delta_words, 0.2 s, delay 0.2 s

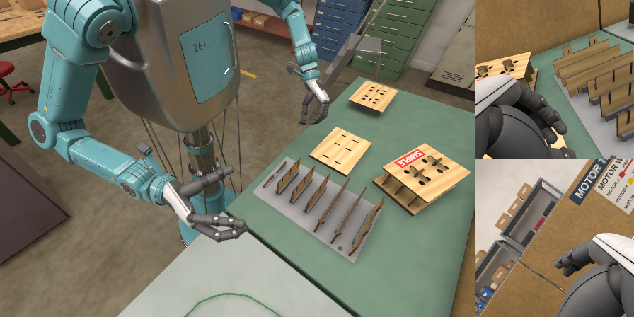R -17 360 232, 97 -16 16, 17 4 -98, 96, tips 15 -12 123, 21 106 124, 4 106 125. L 246 540 669, -28 91 -32, -76 -1 65, 17, tips 15 -31 125, 21 -63 125, 4 -63 125. Base. Camera 1587, -2 74 67, 100 2 0

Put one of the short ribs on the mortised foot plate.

R near 1 tipaway 0 L near 1 tipaway 0 open 1t500500500i500500500m500500500 B516401491
